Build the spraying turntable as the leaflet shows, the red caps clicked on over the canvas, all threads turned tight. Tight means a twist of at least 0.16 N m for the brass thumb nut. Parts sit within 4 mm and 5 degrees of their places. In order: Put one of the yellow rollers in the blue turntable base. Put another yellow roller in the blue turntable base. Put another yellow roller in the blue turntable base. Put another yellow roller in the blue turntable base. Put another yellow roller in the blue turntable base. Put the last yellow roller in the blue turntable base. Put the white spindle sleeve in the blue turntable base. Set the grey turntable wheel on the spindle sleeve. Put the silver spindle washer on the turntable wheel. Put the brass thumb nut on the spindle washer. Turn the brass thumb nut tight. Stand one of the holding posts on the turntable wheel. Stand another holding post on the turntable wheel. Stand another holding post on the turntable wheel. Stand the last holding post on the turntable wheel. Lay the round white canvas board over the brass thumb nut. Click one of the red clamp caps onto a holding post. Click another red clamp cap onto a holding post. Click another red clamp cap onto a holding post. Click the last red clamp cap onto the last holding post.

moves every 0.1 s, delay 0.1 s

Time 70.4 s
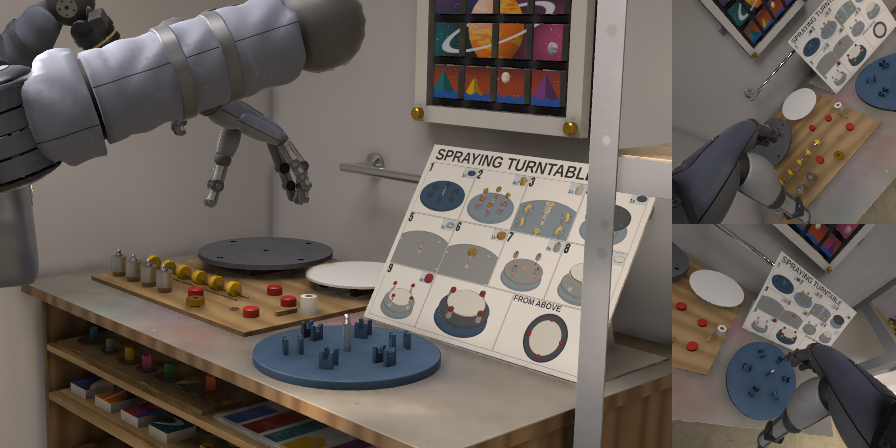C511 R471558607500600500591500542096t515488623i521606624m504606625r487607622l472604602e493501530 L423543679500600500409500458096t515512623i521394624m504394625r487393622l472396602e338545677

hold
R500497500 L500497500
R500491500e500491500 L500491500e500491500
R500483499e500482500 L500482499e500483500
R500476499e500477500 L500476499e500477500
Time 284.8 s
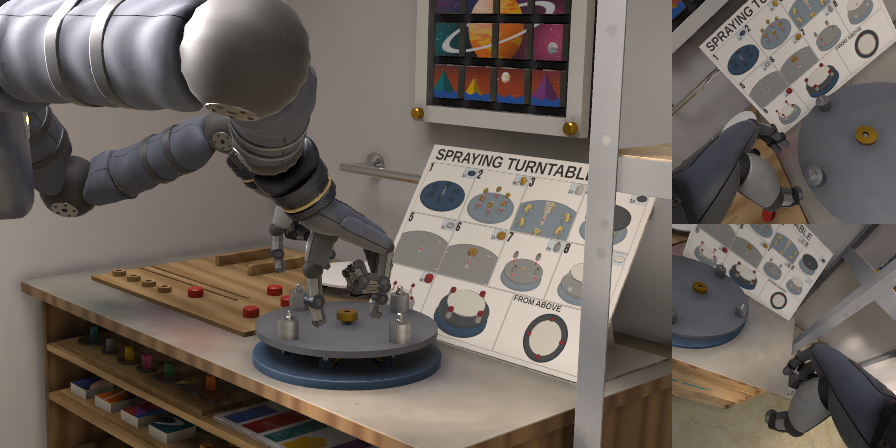C511 R501579541500600500588500548036t515512624i515581625m506544574r490540566l479539559e480506451 L486587638501600493416497445056t515489625i524418626m506418625r490459566l478461560e397564664

R485506542503512500500e528509553 L502499512496517498500
R486504538504516500500 L502499512496517498500
R486504535504517500500 L502499513496516498500
R487504533505517500500 L502499513496516498500
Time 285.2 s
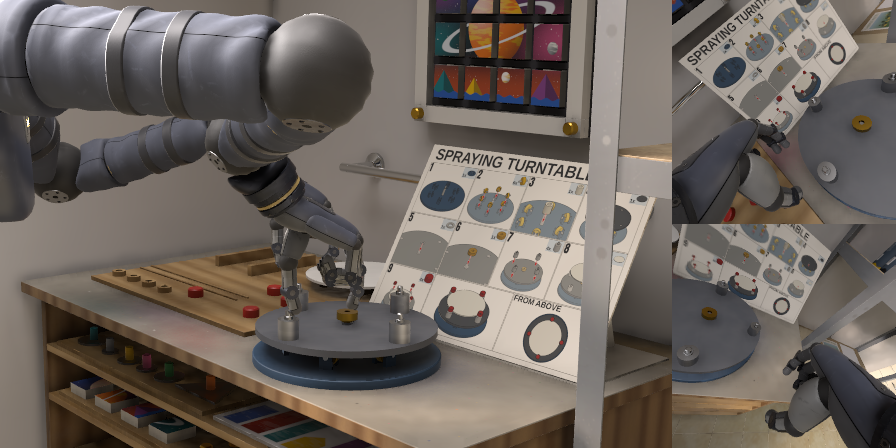C511 R494581562500600505596498529036t515512624i515581625m506544574r490540566l479539559e493511474 L487586644501599486404497472056t515489625i524418626m506418625r490459566l478461560e391559671

R488504531505518500500 L501500513496517499500
R489504530504518500500 L502500514496516499500
R489504531504517500500 L503499515497513498500
R488504532504517500500e498510548 L502499513498509498500
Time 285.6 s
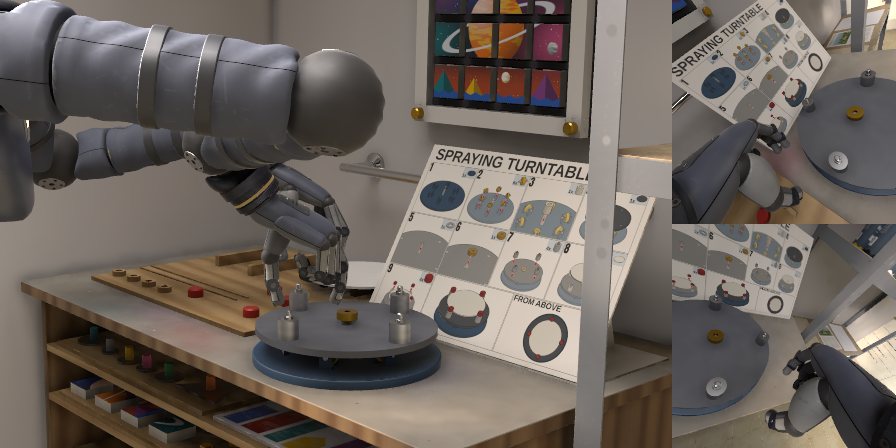C511 R489583576502599511600497502036t515512624i515581625m506544574r490540566l479539559e496518496 L488586650498598481400498496056t515489625i524418626m506418625r490459566l478461560e388555674

R487504532504517499500e495503552 L501500508
R487504534504517499500e492505550 L500501503499501500500
R487505536505517500500e489504548
R487505536504515500500e486497549
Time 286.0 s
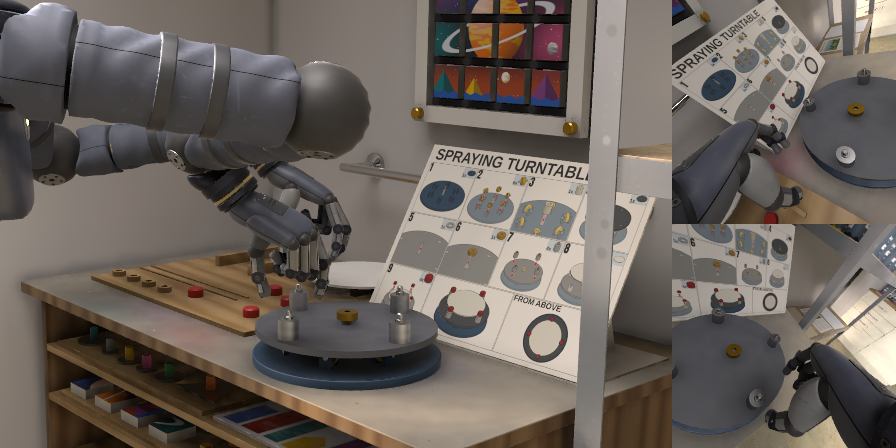C511 R483585591507598517597498476036t515512624i515581625m506544574r490540566l479539559e494522518 L488586653498598479400499502056t515489625i524418626m506418625r490459566l478461560e387553675

R489503529502509500500e488495537
R492502520501503500500
R497500509 L500499499
R499500502
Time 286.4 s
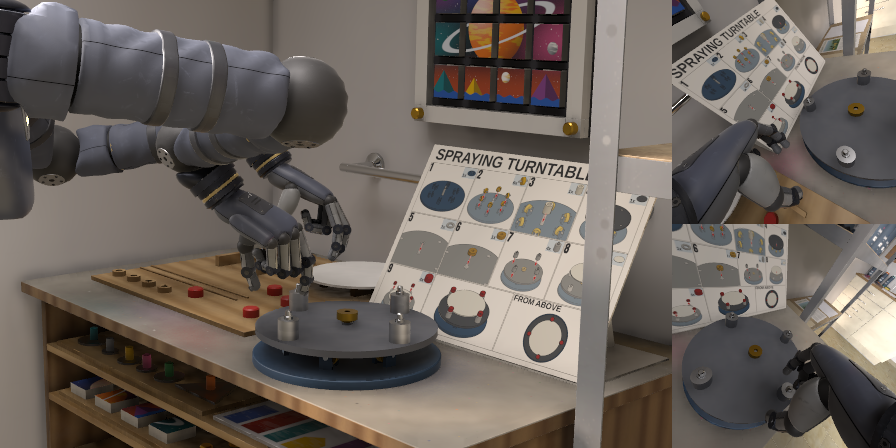C511 R479586602509598518593498464036t515512624i515581625m506544574r490540566l479539559e489521534 L488586653499598479400499502056t515489625i524418626m506418625r490459566l478461560e387553675

hold
hold
B500500501
B504500508
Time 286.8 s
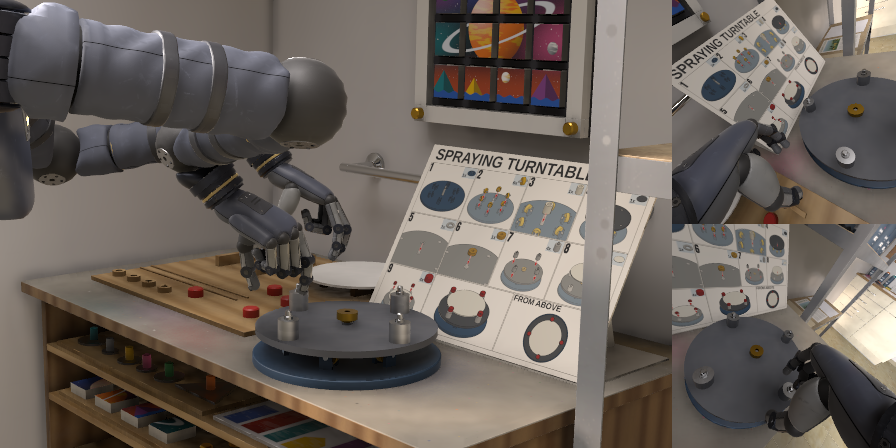C511 R479586603509598519594498465036t515512624i515581625m506544574r490540566l479539559e488522535 L488586653498598479400499502056t515489625i524418626m506418625r490459566l478461560e387553675

B511500523
L500501501 B518501539
B523501552
R500501503 B528502560
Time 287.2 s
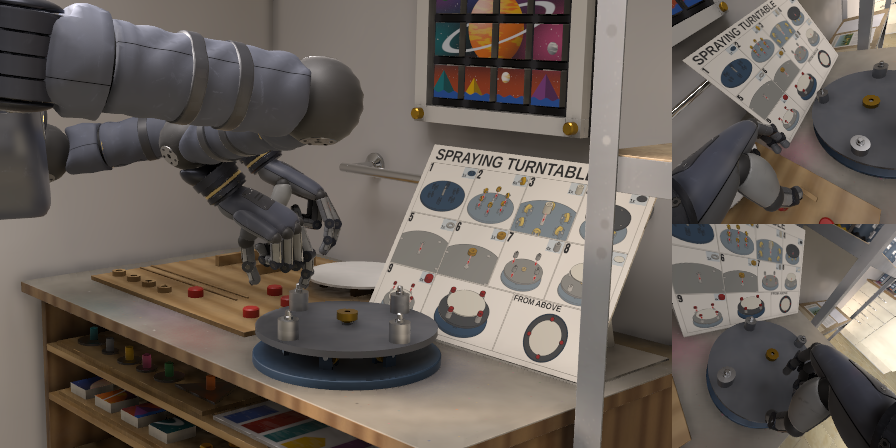C511 R479586610508598520596498471036t515512624i515581625m506544574r490540566l479539559e493522543 L485586661500598479400499496056t515489625i524418626m506418625r490459566l478461560e383553677

L499500501 B531502566
B531502567
B529502563
B526501557
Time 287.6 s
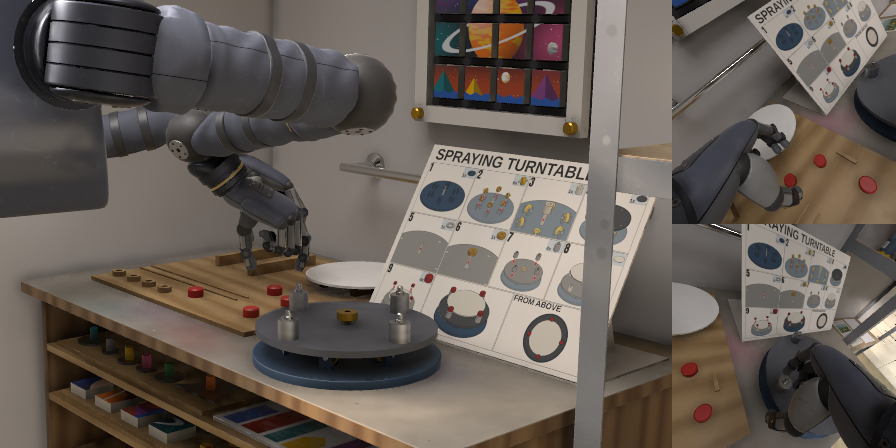C511 R476586638503598520600499493036t515512624i515581625m506544574r490540566l479539559e503522572 L470586689505598479404499474056t515489625i524418626m506418625r490459566l478461560e369553681

B521501546
B515501533
R500499498 B507500517
R501499497 L501498498
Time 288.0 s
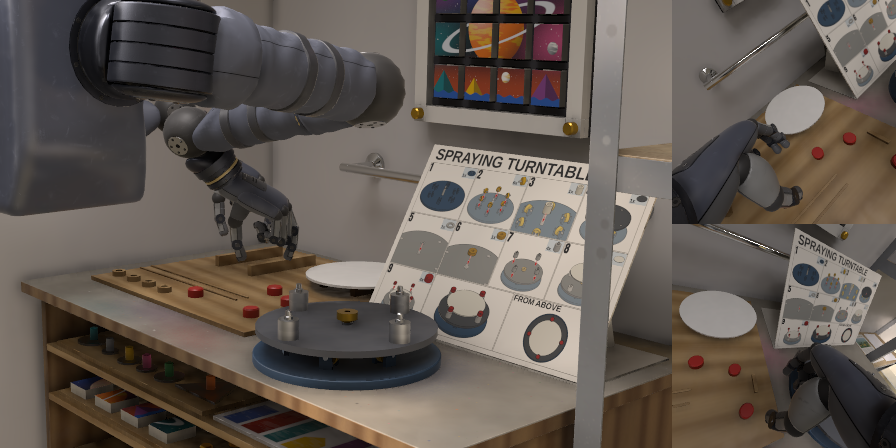C511 R472586653500598520600498506036t515512624i515581625m506544574r490540566l479539559e507522593 L460586703507598480408499462056t515489625i524418626m506418625r490459566l478461560e358553682

hold
L501499498
R500500501
hold
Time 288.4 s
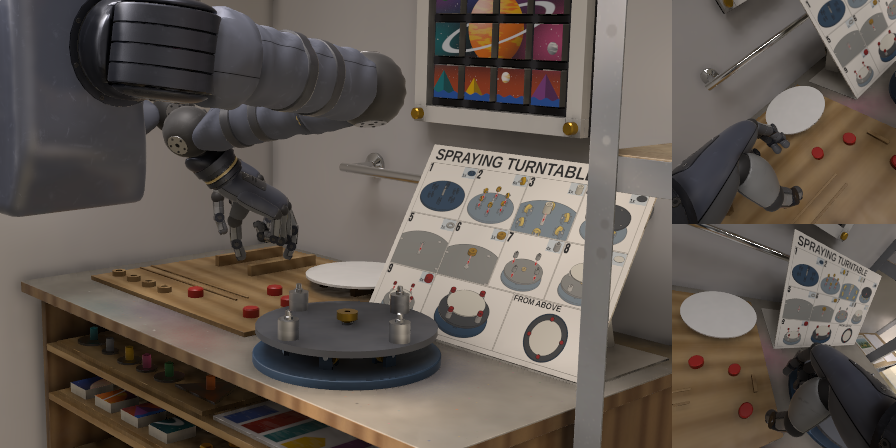C511 R472586652500598521600498506036t515512624i515581625m506544574r490540566l479539559e508522594 L460586702507598480408499462056t515489625i524418626m506418625r490459566l478461560e358553682

hold
hold
L501500499
L508501500501500500500
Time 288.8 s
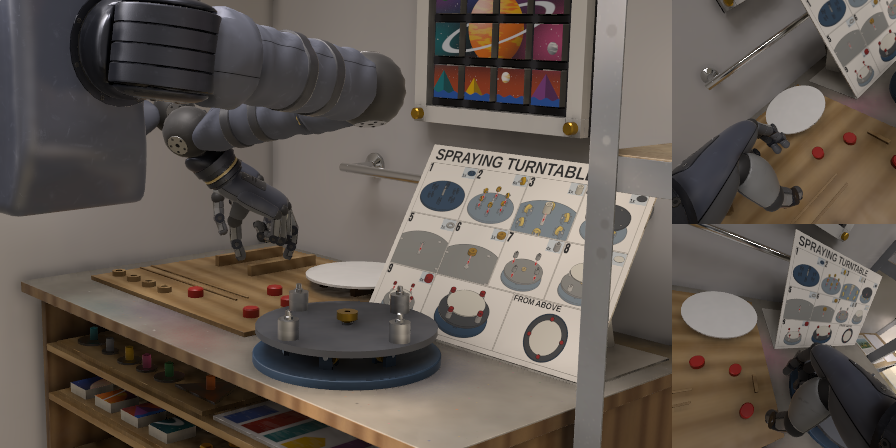C511 R472586652500598521600498506036t515512624i515581625m506544574r490540566l479539559e508522594 L460586702507598480408499462056t515489625i524418626m506418625r490459566l478461560e358553682

L517503502502500501500
L530506503504501502500
L541508503506502502500
L548509502508502502500
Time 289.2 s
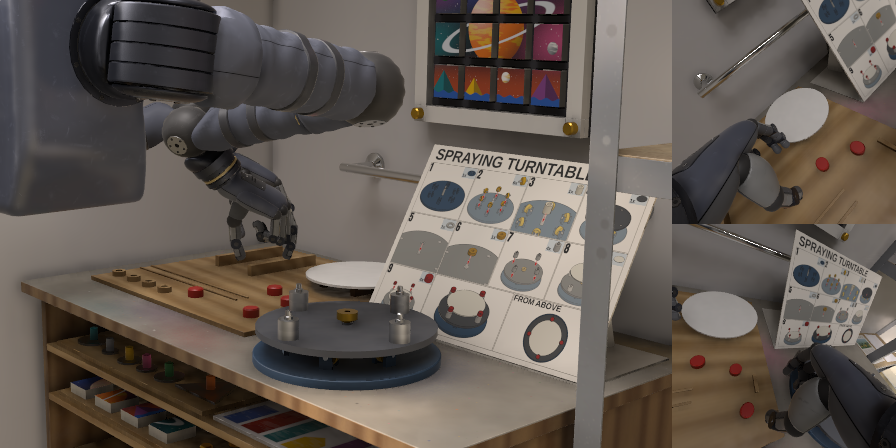C511 R471586652500598521600498506036t515512624i515581625m506544574r490540566l479539559e508522594 L469588703505599484407499463056t515489625i524418626m506418625r490459566l478461560e366555682

L550510503508501502500
L551510503508501502500
L551510503508502502500
L551510504506501501500
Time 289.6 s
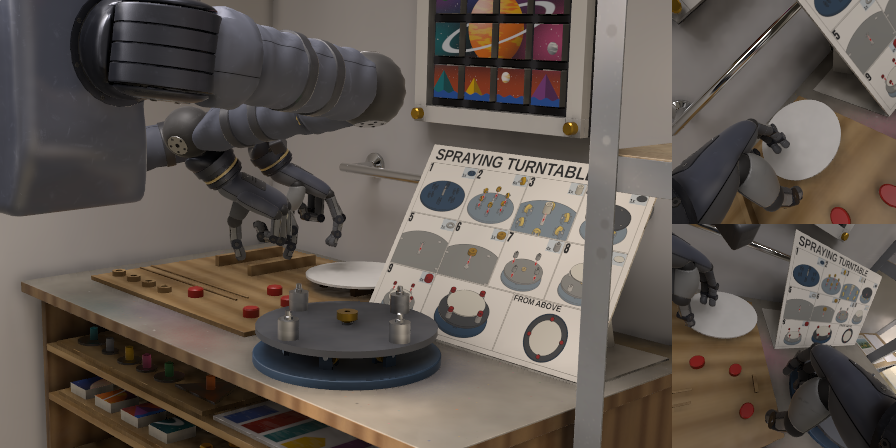C511 R472586652500598521600498506036t515512624i515581625m506544574r490540566l479539559e508522594 L491593705501600495406499465056t515489625i524418626m506418625r490459566l478461560e388557681

L548512504504500500500
L536518503502500500500
L521523502
L509520502
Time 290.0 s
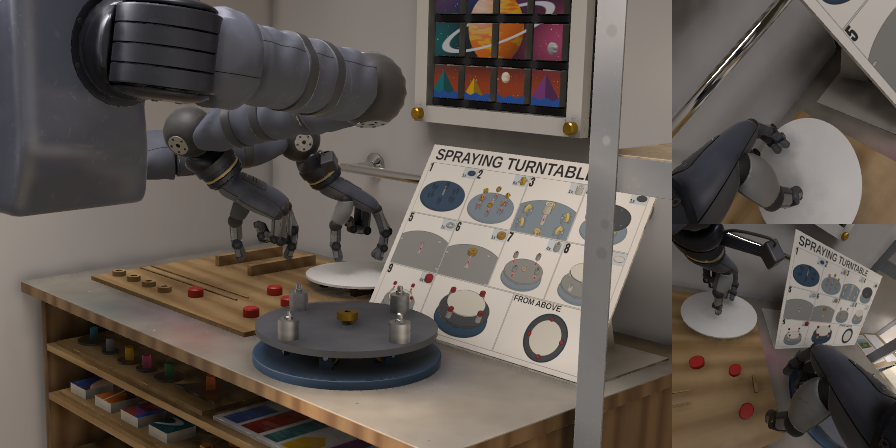C511 R472586652500598521600498506036t515512624i515581625m506544574r490540566l479539559e508522594 L508598706500600499406499466056t515489625i524418626m506418625r490459566l478461560e409553676

L502513501
L499507500
L498503499
L492503498
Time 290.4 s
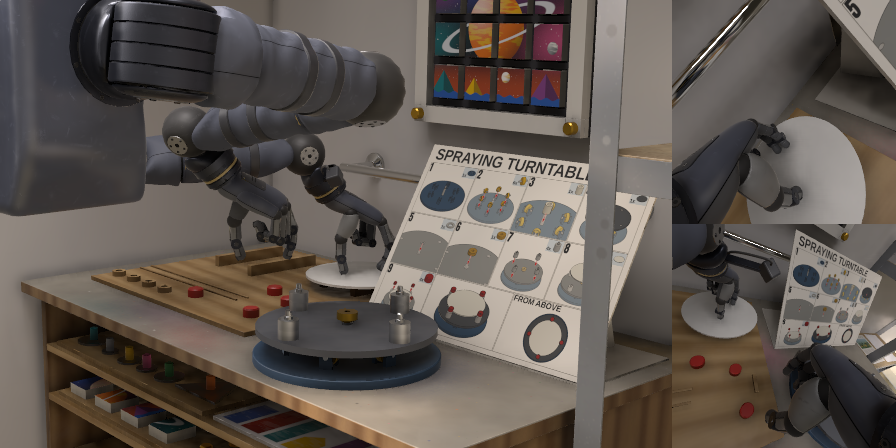C511 R472586652500598521600498506036t515512624i515581625m506544574r490540566l479539559e508521594 L511604707500600500406500466056t514488625i524418626m506418625r490459566l478461560e413554673

L486503497t501500500
L480503496
L478503495t501502500
L479503495
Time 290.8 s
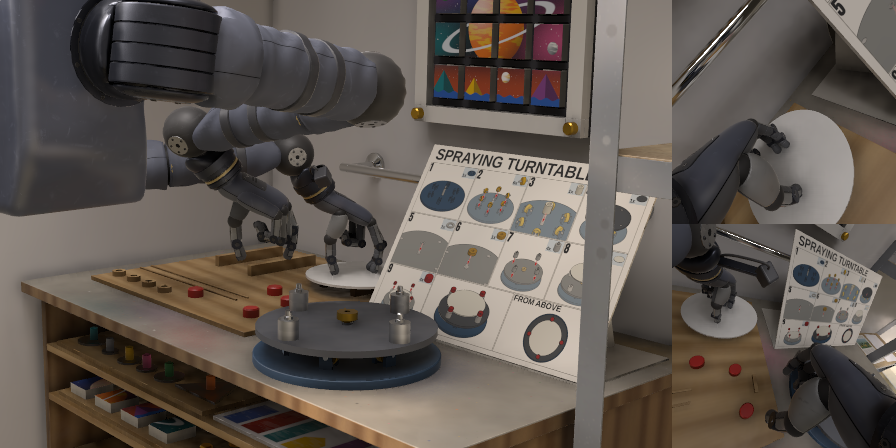C511 R472586652500598521600498506036t515512624i515581625m506544574r490540566l479539559e508522594 L505604705500600500406500466053t515486624i524418626m506418625r490459566l478461560e407556675

L482502496t500503500
L489497498t500504500
R501500501 L494491502
R505501504 L495487513498500499500t500501500
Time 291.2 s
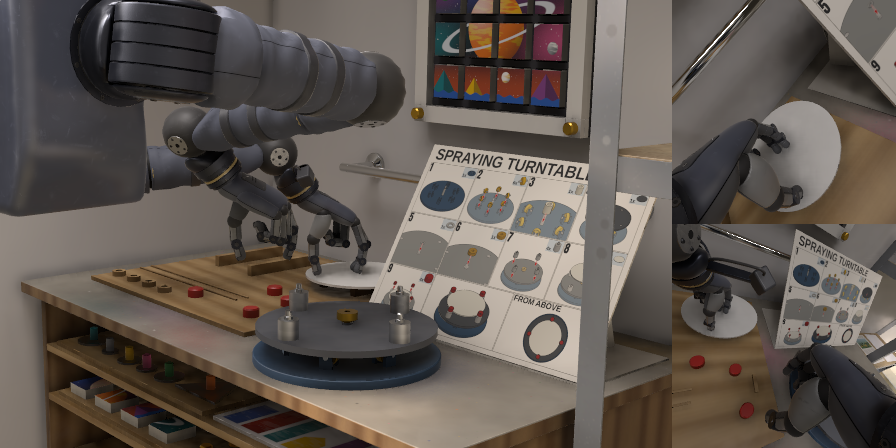C511 R472586652500598521600498506036t515512624i515581625m506544574r490540566l479539559e508522594 L499603704500600500406500466056t515489624i524418626m506418625r490459566l478461560e399559676

R510502509 L493487525496499498500t500499500
R518503516 L490493535492498498500
R526504522 L488499542490498497500
R531505526 L489501541490498497500
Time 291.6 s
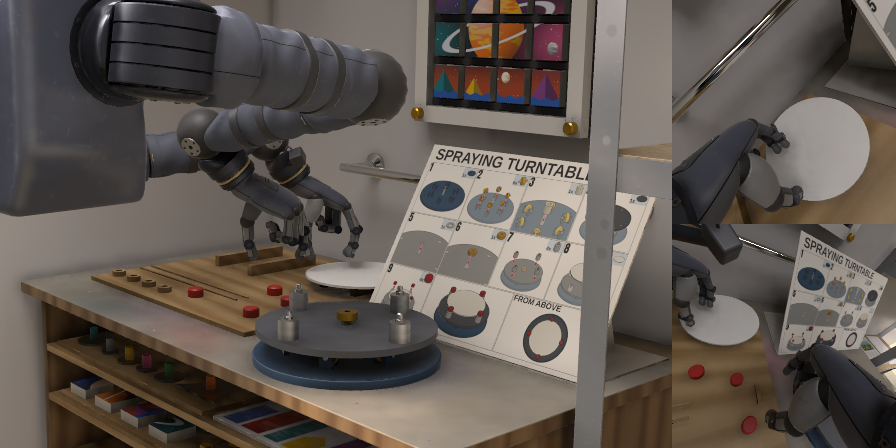C511 R478587658500598521600498506036t515512624i515581625m506544574r490540566l479539559e508521594 L495599716503600491407500464056t516489624i524418626m506418625r490459566l478461560e399555679

R534505529 L490501535491498497500
R534506529 L493501525495499498500
R533508528e496511501 L495501516498500499500
R528514525e494524499 L498500508
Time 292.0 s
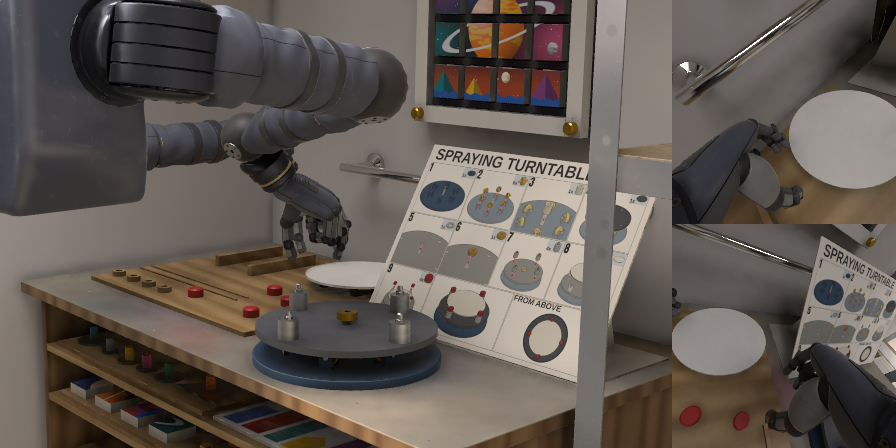C511 R492590670500598520600499506036t515512624i515581625m506544574r490540566l479539559e508520594 L492599729507598480407499462056t516489624i524418626m506418625r490459566l478461560e404549681

R522519519e491529500
R512519510e492527498
R503515503e494522497
R499509500e496513499
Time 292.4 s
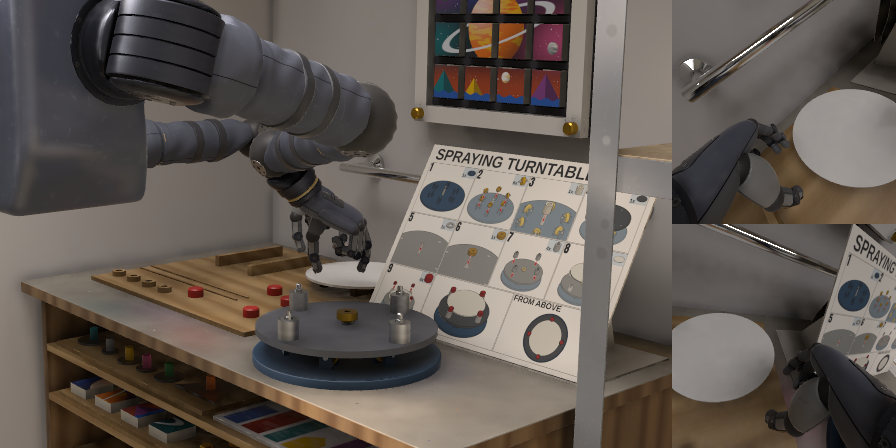C511 R500597677500598520600499506036t515512624i515581625m506544574r490540566l479539559e505531594 L492599731507598480407499462056t516489624i524418626m506418625r490459566l478461560e405547682

Re499505499
R500500500
hold
hold
Lt515494501i500490499m500496501r500500501
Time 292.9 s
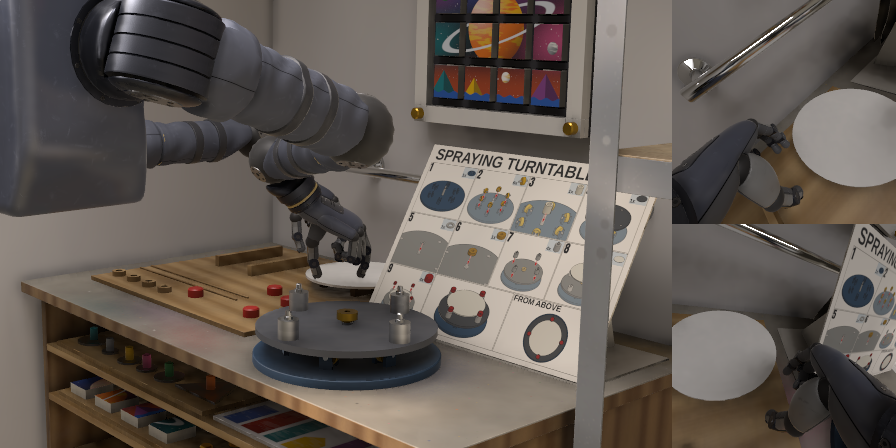C511 R500599677500598521600498506036t515512624i515581625m506544574r490540566l479539559e504534593 L492599730507598480407499462056t516489624i524418626m506418625r490459566l478461560e405548682

Lt542470494i501472494m500482502r500502515l501500504
Lt553447477i502452482m500457497r497477547l497492530
Lt536432460i502452475m499445484r492426548l487457544
Lt501435455i501469479m498455480r493396512l479424523
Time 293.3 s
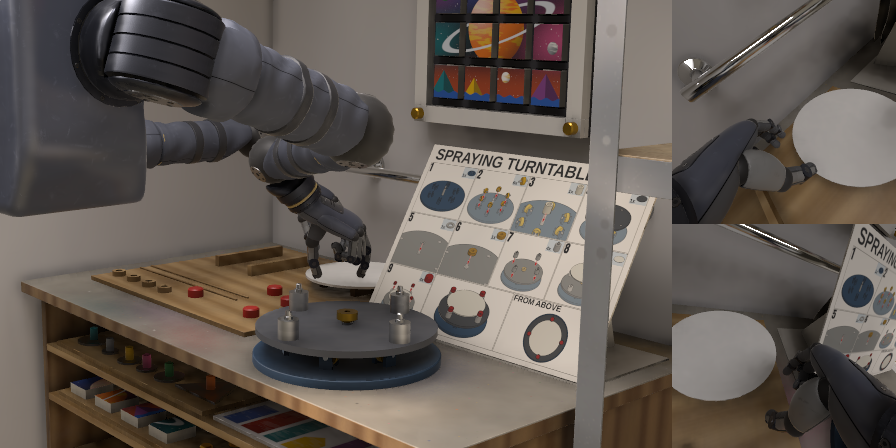C511 R500599677500598521600498506036t515512624i515581625m506544574r490540566l479539559e504534593 L492599730507598480407499462055t557463619i525389620m506397628r490460587l480461570e405548682

Lt485457469l484431498
Lt491482486m499490491r500474487l494467489
Lt495497500i501504504m500503502r501499498l499492494
Lt496508511i502514513m500550520r502529516l501505504
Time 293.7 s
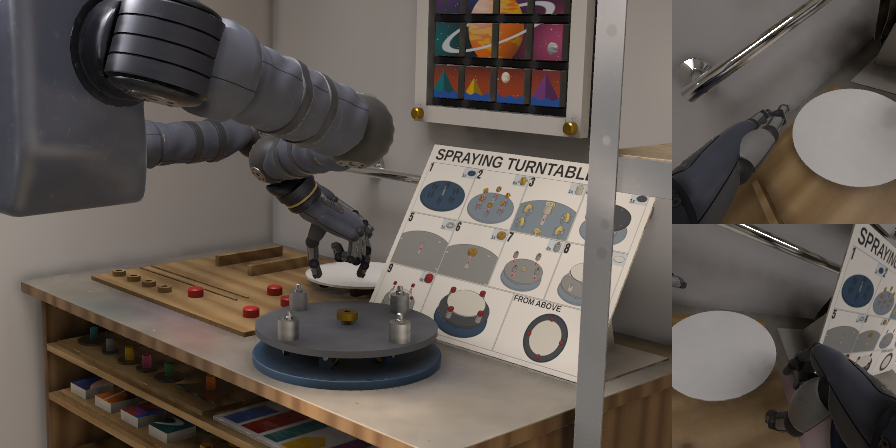C511 R500599677500598521600498506036t515512624i515581625m506544574r490540566l479539559e504534593 L492599730507598480407499462029t561399575i526358599m504352607r483360602l459386593e405548682

Lt487515517i502520516m501597499r505577508l508541511
Lt478519515i502521515m501595457r507596468l517573488
Lt478516511i501514508m500555442r505567443l517565459
Lt485508502i500510505r502522449l515530452
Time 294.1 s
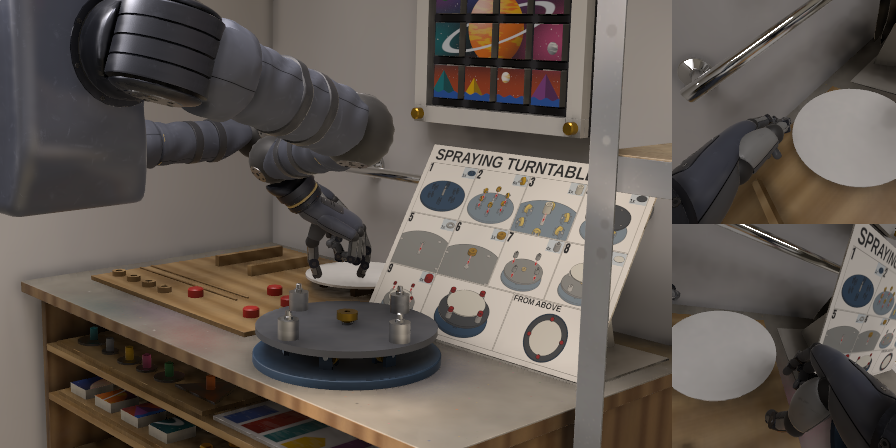C511 R500599677500598521600498506036t515512624i515581625m506544574r490540566l479539559e504534593 L492599730507598480407499462000t547413592i529378615m505447606r488441611l464432603e405548682

Lt494504500i500507503l505504474
Li500505502m500500493l500499493
R499499499 Lm500499495r500500498l500500498
R497498494 Lr500500498l500500498
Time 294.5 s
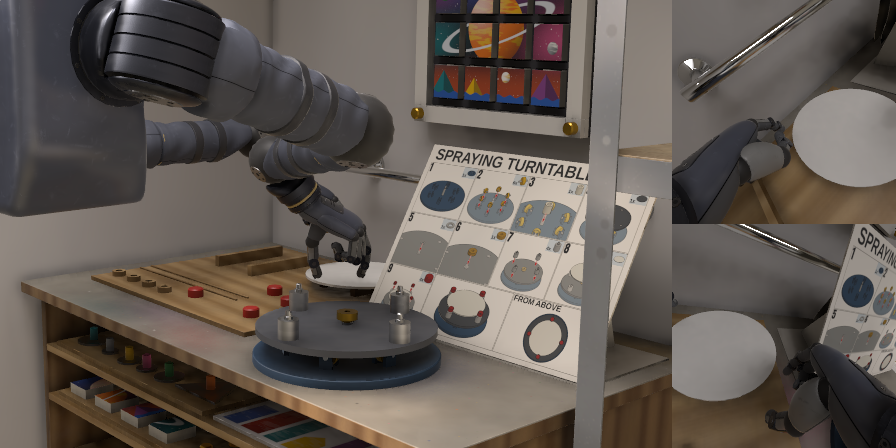C511 R500599677500598521600498506036t515512624i515581625m506544574r490540566l479539559e504534593 L492599730507598480407499462000t533421594i529389621m505461567r490463560l478463557e405548682

R494496488500501500500
R490492479
R485489472500501500500 L501499499
R482487466500502500500 L505500496501499500500
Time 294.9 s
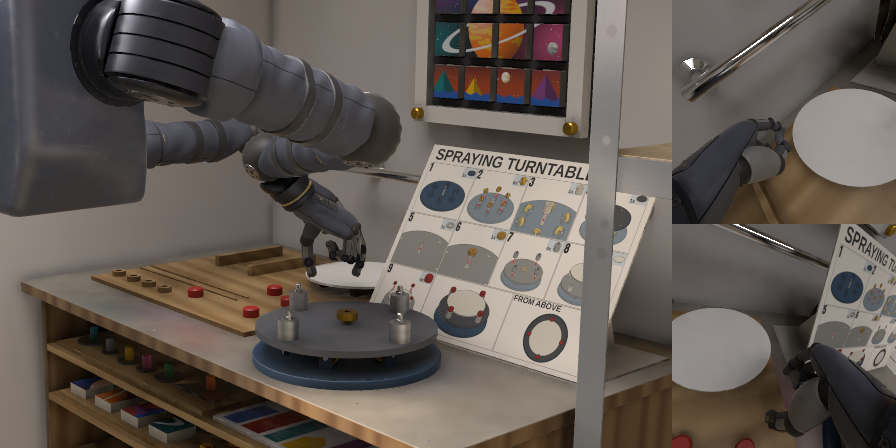C511 R497597672501598521600498505036t515512624i515581625m506544574r490540566l479539559e507534590 L492599731507598480407499462000t533422594i529390621m505460564r490463558l478463555e405548682

R480486464e514489490 L512501491503499500500
R481487465500502500500e512483494 L521503485505500499500
R483489468e509481497 L530503480508500499500
R488492476e506486498 L536504476510500499500
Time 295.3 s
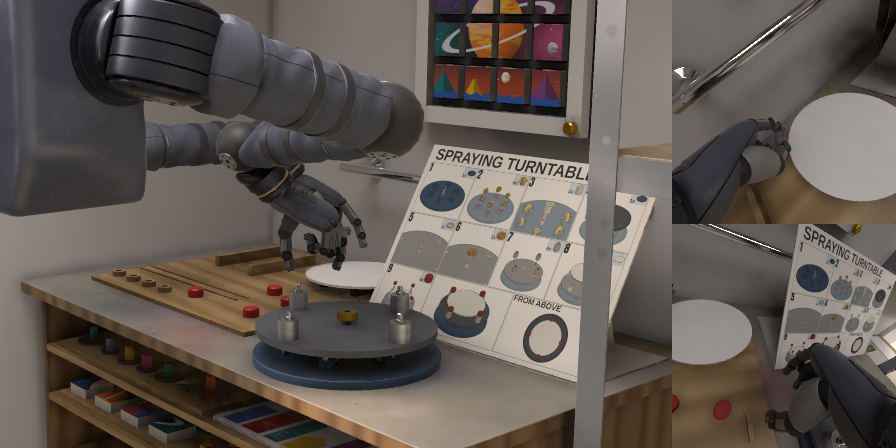C511 R489591657501598522600498502036t515512624i515581625m506544574r490540566l479539559e514530586 L497600727508598484408501462000t533422594i529390621m505460564r490463558l478463555e407549680

R492494485 L538504474511500498500
R496497492 L537505475510500498500
L533506478508500499500
L521511486505500500500
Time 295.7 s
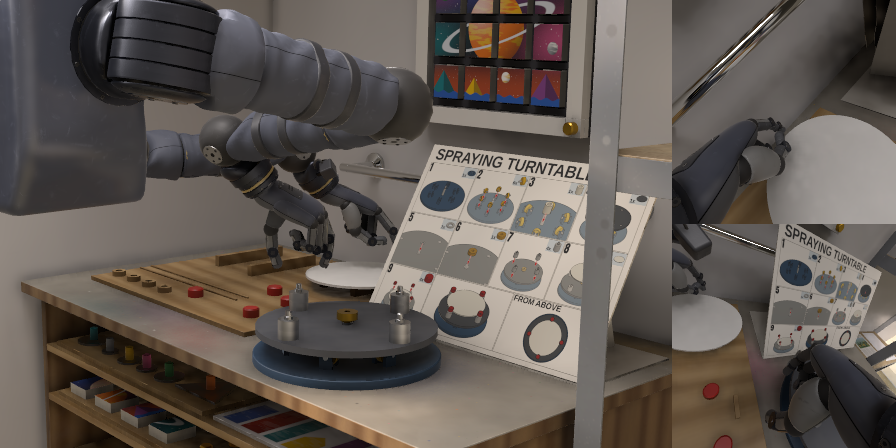C511 R485589650501598522600498502036t515512624i515581625m506544574r490540566l479539559e515526585 L513602717510600499408509463000t533422594i529390621m505460564r490463558l478463555e414551674

L509515493
L502515498
L499512500
L496506499
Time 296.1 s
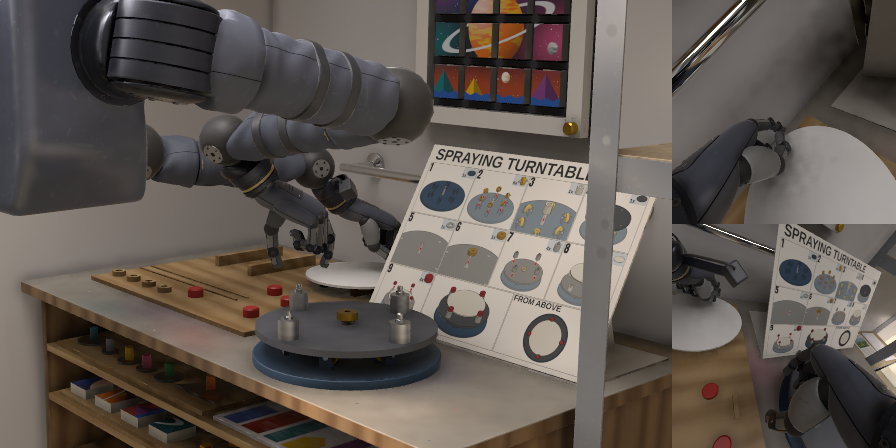C511 R485589650501598521600498502036t515512624i515581625m506544574r490540566l479539559e515526585 L519608713510599504408510463000t533422594i529390621m505460564r490463558l478463555e420551670

L493501497
L489500496
L486500496e480509507
L486500495e480508507
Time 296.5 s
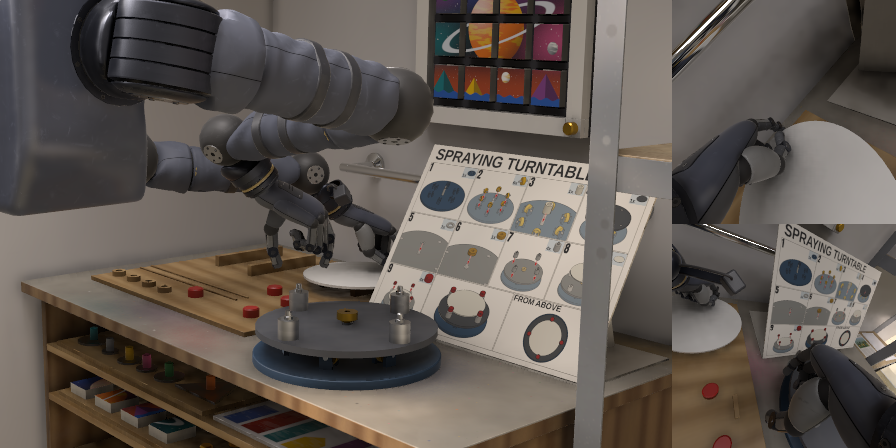C511 R485589650501598521600498502036t515512624i515581625m506544574r490540566l479539559e515526585 L517609712510599504408510463000t533422594i529390621m505460564r490463558l478463555e416554670

L486500495e481508505
L487500495e482507503
L487500496
L488500496
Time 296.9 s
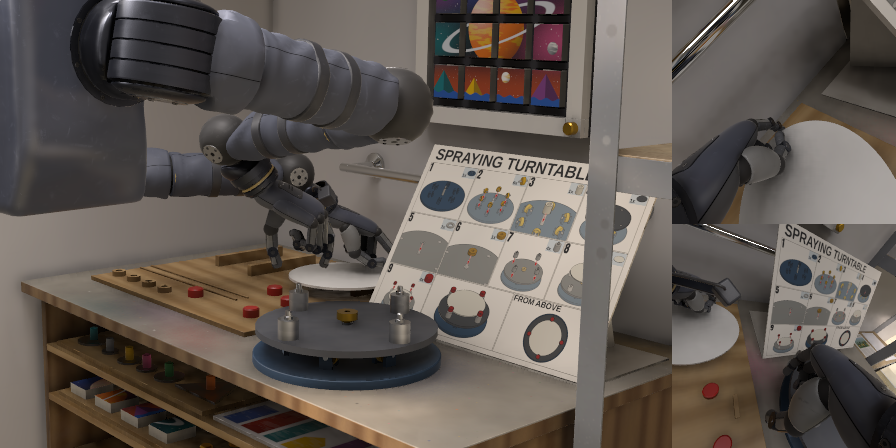C511 R485589650501598521600498502036t515512624i515581625m506544574r490540566l479539559e516526585 L510609710510599504408511463000t533422594i529390621m505460564r490463558l478463555e408558673

L491499497
L495494498
L497488501
L495482508499500500500
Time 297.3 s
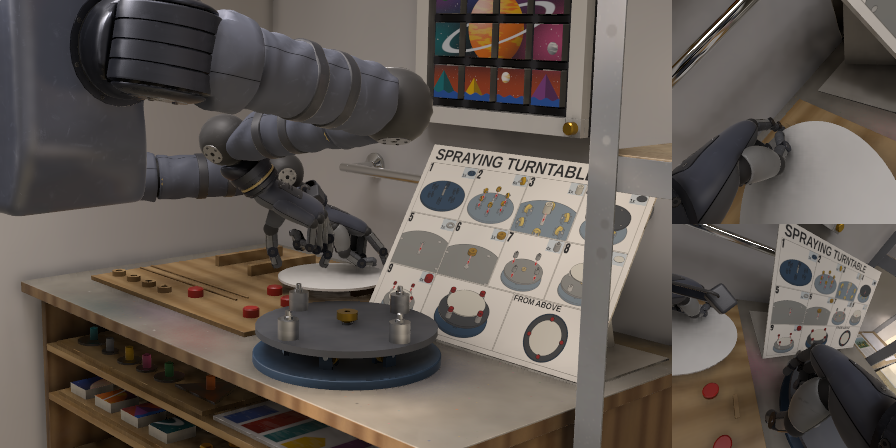C511 R485589650501598521600498502036t515512624i515581625m506544574r490540566l479539559e516526585 L506608709510599504408510463000t533422594i529390621m505460564r490463558l478463555e403559674

R500500501 L490480517496500500500
R502502505 L483486528491500501500
R506504511 L478493535488500502500
R511508520 L477496536487500502500
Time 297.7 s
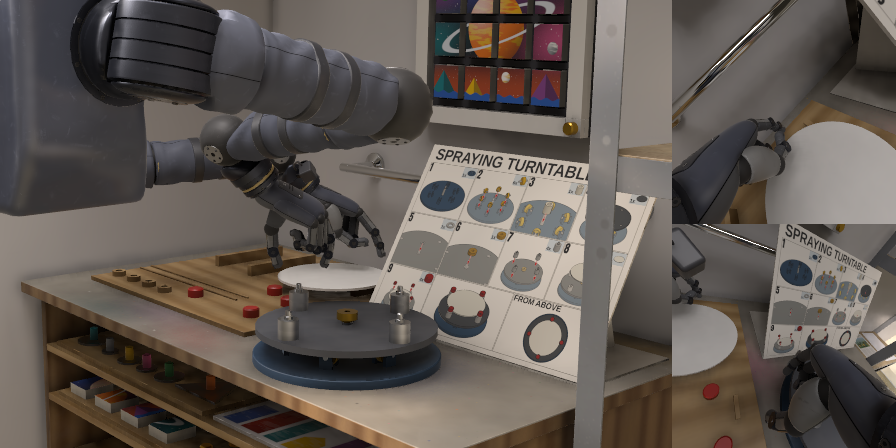C511 R486589650501598521600498502036t515512624i515581625m506544574r490540566l479539559e515526585 L503601714510600499408509462000t533422594i529390621m505460564r490463558l478463555e401555678

R515511528 L480496531488500501500
R517512533 L486497522493500501500
R518513535500500500500 L491498514497500500500
R518512534e484510512 L496499507
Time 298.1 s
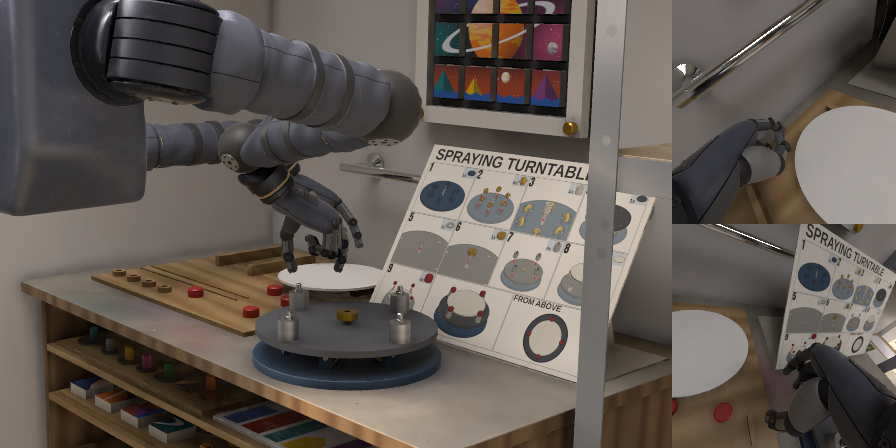C511 R492593662501598521600498502036t515512624i515581625m506544574r490540566l479539559e512527589 L493599728507598481408499462000t533422594i529390621m505460564r490463558l478463555e404548682

R516511531e484517509
R512508522e487518505
R508506514e491511503
R504502507
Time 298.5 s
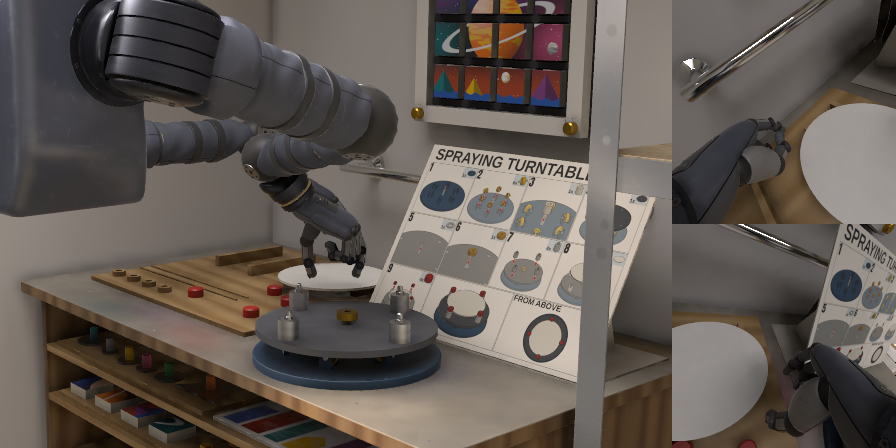C511 R498598674501598520600499502036t515512624i515581625m506544574r490540566l479539559e505533593 L492599730508598480408499462000t533422594i529390621m505460564r490463558l478463555e404548682

hold
R499500500
hold
hold
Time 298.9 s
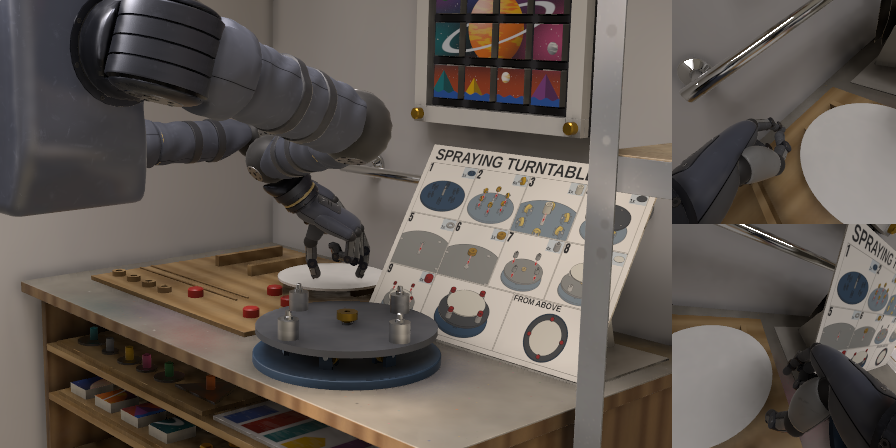C511 R500599677501598521600498502036t515512624i515581625m506544574r490540566l479539559e504533594 L492599730508598480408499462000t533422594i529390621m505460564r490463558l478463555e404548682

hold
Lt500502503m500500501
Lt499516517i498501502m500501513r500499501
Lt494543530i496503503m500490541r500499503l500500501
Lt489569528i495504503m500459556l501500501
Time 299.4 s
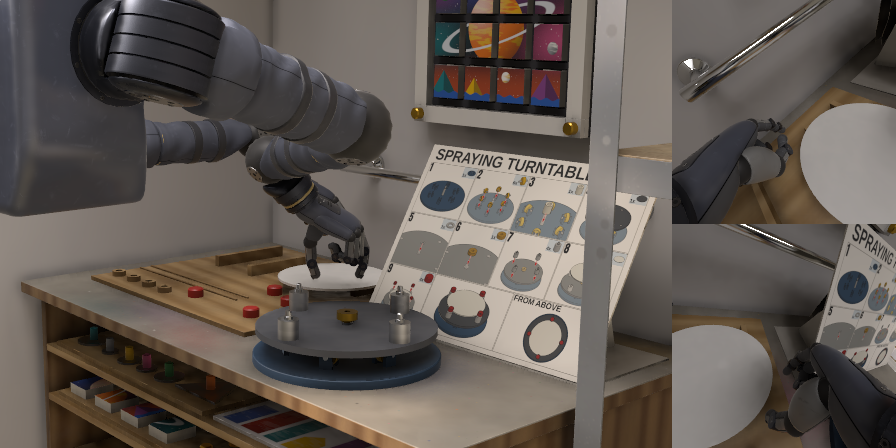C511 R500599677501598521600498502036t515512624i515581625m506544574r490540566l479539559e504533594 L492599730507598480408499462000t532430605i528390622m505462572r490462559l478463555e404548682

Lt486567514m501436545r500498505l501500502
Lt487551499m501444520r500499504l501499504
Lm501470502
Lm501490498
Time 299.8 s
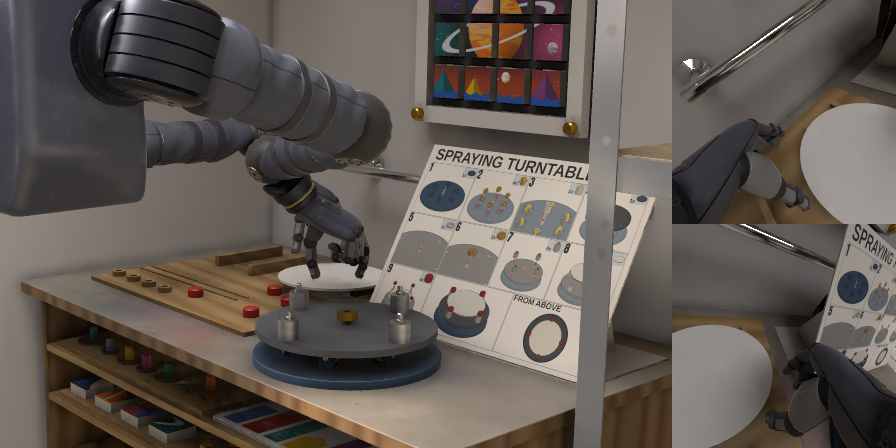C511 R500599677501598521600498502036t515512624i515581625m506544574r490540566l479539559e504533594 L492599730508598480408499462094t517505625i524394624m506399627r490461564l479462558e404548682

Lm500497499r500499501l500499501
Lt500494501i500509501m500505500r500499501
Lt500489501i500516501m500513500r500499501
Lt500486501i500514501
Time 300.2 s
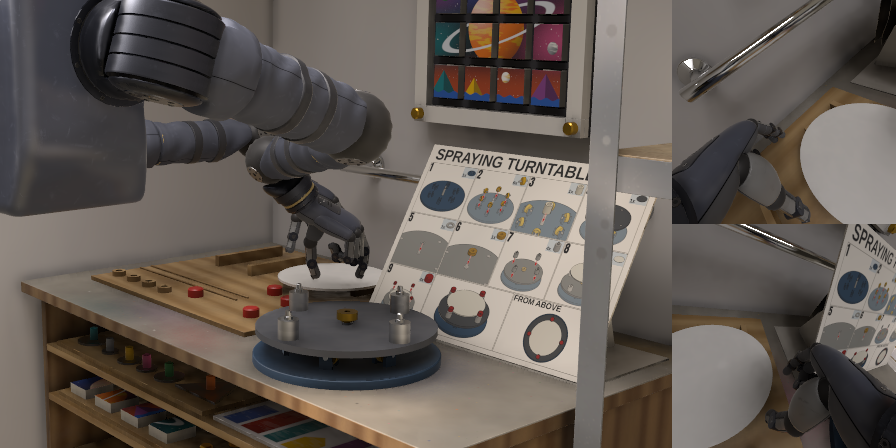C511 R500599677501598521600498502036t515512624i515581625m506544574r490540566l479539559e504533594 L492599730508598480408499462094t515508624i524400625m506397625r490460565l478461560e404548682

Lt500488500i500512500m500512500
Lt500489500i500505500m500512500
Lt500495500i500504500m500510500
Lt500495500i500505500m500505500
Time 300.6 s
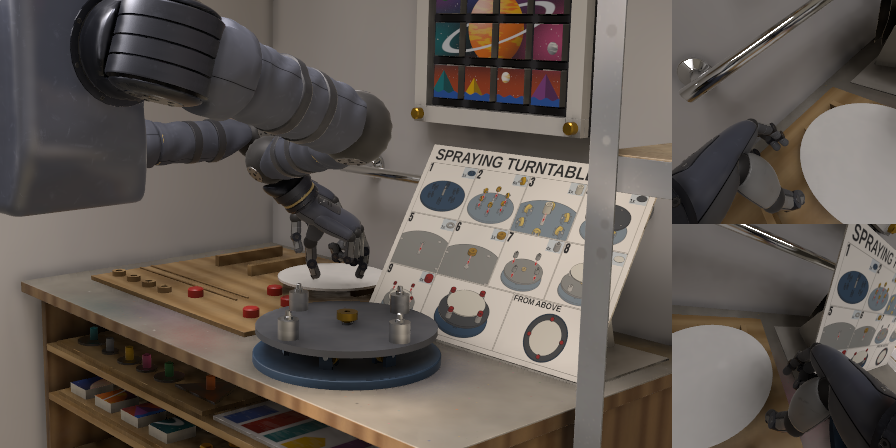C511 R500599677501598521600498502036t515512624i515581625m506544574r490540566l479539559e504533594 L492599730508598480408499462066t515494625i524414625m506412625r490460566l478461560e404548682

Lt500498500i500502500m499500500
Lt500493500i500503500m500502500r500500499l501500498
Lt500499500i500501500m500501500r500500501l501500500
Lt500496500i500504500m500504500r500500499l500500499
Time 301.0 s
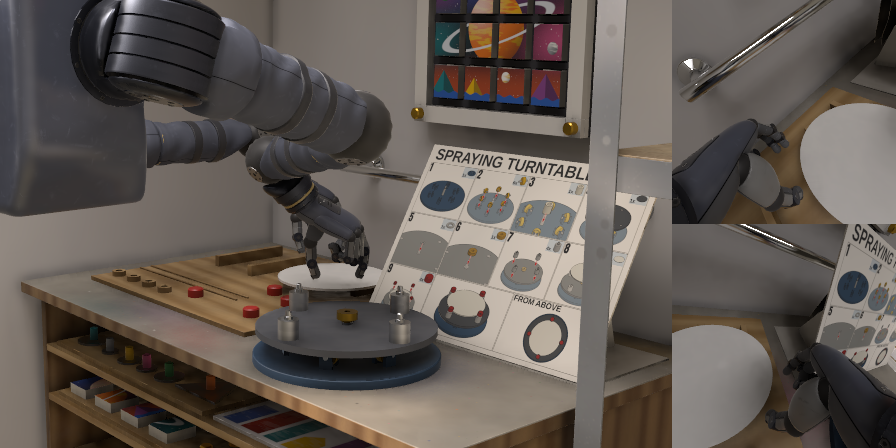C511 R500599677501598521600498502036t515512624i515581625m506544574r490540566l479539559e504533594 L492599730508598480408499462057t515489625i524417625m506417625r490460566l479461560e404548682

Lt500501500i500501500m500501500r500500501l500500501
R500501500 L499501500
R498506499 L497505499m500499500
R497512498 L495511499
R498518499 L496518499
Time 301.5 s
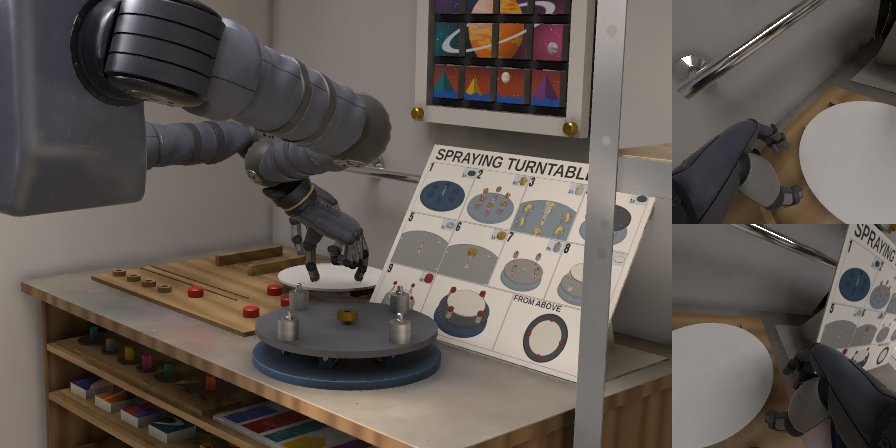C511 R499601676501598521600498502036t515512624i515581625m506544574r490540566l479539559e503534594 L491601730507598480408499462054t515488625i524419625m506419625r490460566l479461560e404548682

R499520501e492516498 L499521498
R499515504e490516500 L501515495
R500507506e491509502 L502507493
R500501507e492503504 L502501492
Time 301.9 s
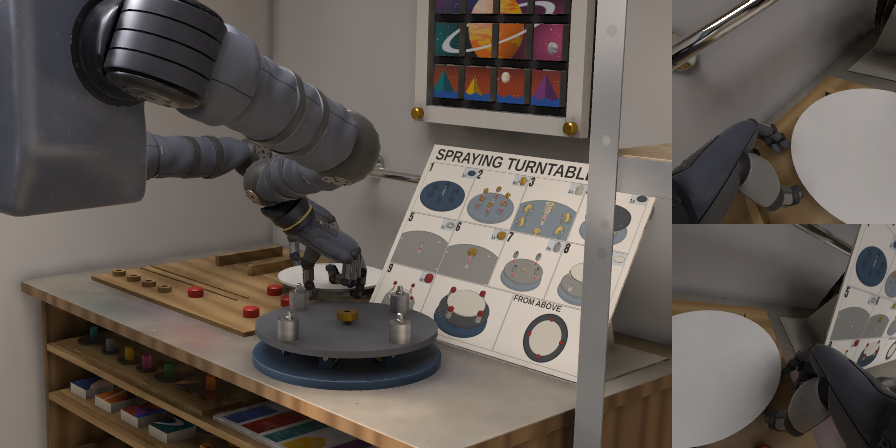C511 R499608677501598521600499502036t515512624i515581625m506544574r490540566l479539559e500540594 L491608728507598480408499462054t515488625i524419625m506419625r490460566l479461560e404551680

R499500506 L501500493
R500500504 L500500496
R500499502 L500499499
R500494500i501500501 L501494499
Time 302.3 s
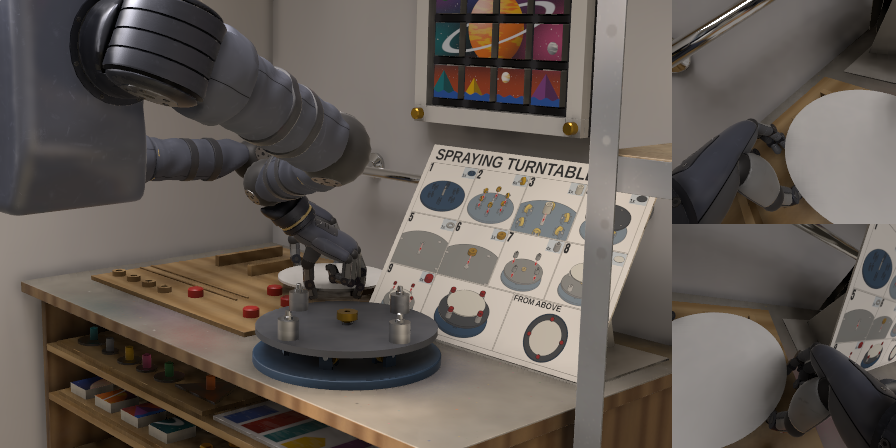C511 R499608680501598521600498502036t514512624i514582625m506544574r490540566l479539559e497540595 L491608726508598480408499462054t514488625i523418625m506419625r490460566l479461560e403552680

R499488498 L500488497t501501500
R497482492t501500501 L498482491
R495478485 L495479483i501500500
R494476475500498500500e526487485 L490477473500498500500
